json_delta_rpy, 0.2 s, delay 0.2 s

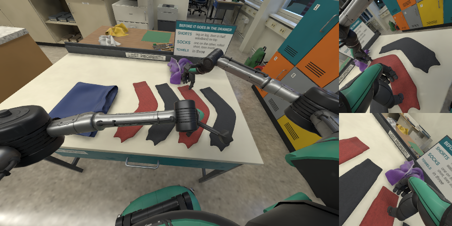R 629 -299 823, -1 0 -100, 99 13 -1, 41, tips 15 19 125, 21 75 125, 4 75 126, -13 76 121, -27 77 109. L 354 -204 822, 0 1 -100, -66 75 1, 42, tips 15 -19 124, 21 -75 125, 4 -76 125, -13 -76 122, -27 -79 109. Base. Head -17 41. Camera 163 -25 1226, 58 -22 -79, -29 -96 6

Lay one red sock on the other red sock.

{"right": {"position": {"x": -0.8, "y": 0.1, "z": -5.4}, "grip": 0.44}, "left": {"position": {"x": -0.1, "y": -1.1, "z": -4.6}, "rotation": {"roll": -0.4, "pitch": 0.2, "yaw": 0.0}, "grip": 0.44}}
